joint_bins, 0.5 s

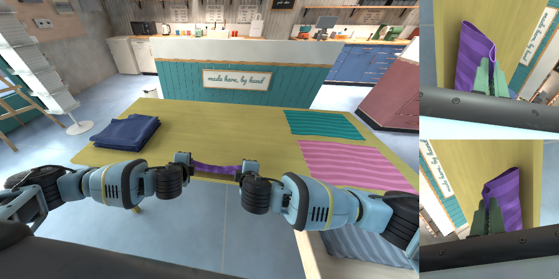R joints 85 29 -91 118 10 -89 2, 516 -77 906, 80 1 -60, -60 1 -80, 3. L joints 79 41 -84 124 8 -83 -4, 517 146 907, 81 -2 -59, 59 2 81, 4. Torso joints 449. Base. Head 9 43. Camera 171 12 1368, 72 11 -68, 15 -99 0

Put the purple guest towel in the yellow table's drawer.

143 127 156 129 197 115 106 0 149 126 150 129 204 108 106 15 128 128 128 128 128 128
